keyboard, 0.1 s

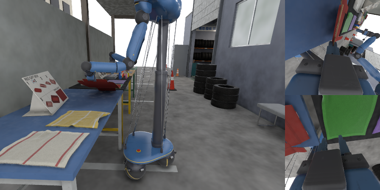R -376 238 1941, 0 100 1, -2 -1 100, 40. L -403 220 1280, -2 56 83, -1 -83 56, 2. Base. Camera 1232, 1 26 97, 100 -3 0

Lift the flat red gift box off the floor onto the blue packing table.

L> f6 s2 k2 x2
